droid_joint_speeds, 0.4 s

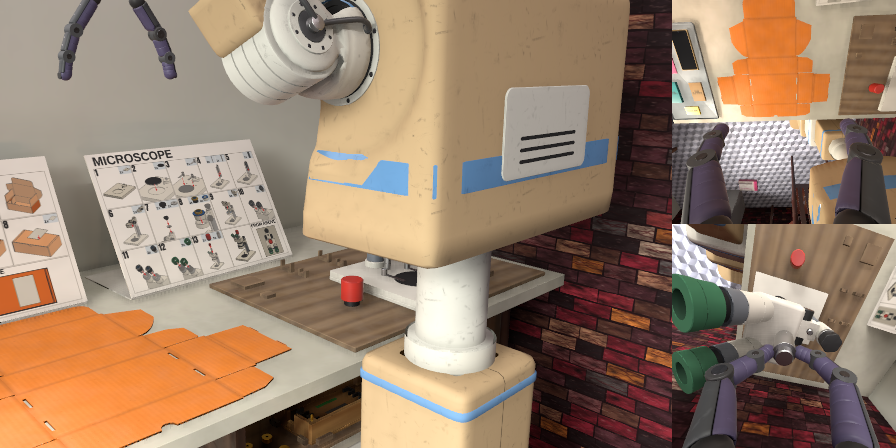R joints 145 40 -120 125 -74 36 158, 311 -284 326, 1 0 -100, 98 20 1, 21, tips 0 -19 145, 0 19 146. L joints 159 24 -135 97 -79 57 -127, 351 290 438, 0 0 -100, 0 -100 0, 126, tips 0 75 146, 0 -74 147. Torso joints 531. Base. Camera -500 713 452, 70 -68 -24, -70 -72 1

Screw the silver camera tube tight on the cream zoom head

[-0.01, 0.00, 0.03, 0.00, -0.02, 0.01, 0.22, 0.95, 0.000, 0.000, 0.000, 0.000, 0.000, 0.000, 0.00, 0.00, 0.00, 0.00, 0.00, 0.00, 0.00, 0.00, 0.000, 0.000, 0.000, 0.000, 0.000, 0.000, -0.001, 0.000, 0.000, 0.000]
